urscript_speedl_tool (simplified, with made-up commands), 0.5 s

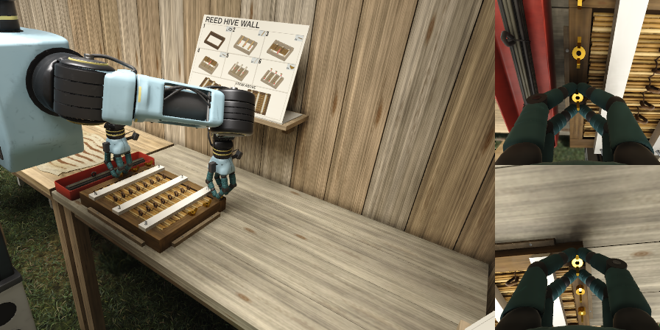R -50 564 939, 0 100 0, 76 0 -65, 0, tips 19 -8 130, 19 7 131, -19 8 130, -19 -7 130. L -414 564 1037, -1 100 0, 83 0 -56, 0, tips 19 6 130, 19 -8 131, -19 -6 131, -19 9 131. Base. Camera 633, 3 44 90, 100 -7 0

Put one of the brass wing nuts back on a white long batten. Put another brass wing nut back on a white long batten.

right: speedl(in_tool([-0.004, -0.054, -0.058, 0.00, 0.00, 0.42]), a=5)
right: rq_move(255)
right: set_thumb([0.000, 0.000, 0.000])
right: set_index([0.000, 0.000, 0.000])
right: set_middle([0.000, 0.000, 0.000])
right: set_ring([0.000, 0.000, 0.000])
left: speedl(in_tool([-0.137, 0.056, -0.055, 0.00, 0.01, 0.52]), a=5)
left: rq_move(255)
left: set_thumb([0.000, 0.000, 0.000])
left: set_index([0.000, 0.000, 0.000])
left: set_middle([0.000, 0.000, 0.000])
left: set_ring([0.000, 0.000, 0.000])
set_base([0.000, 0.000, 0.000])
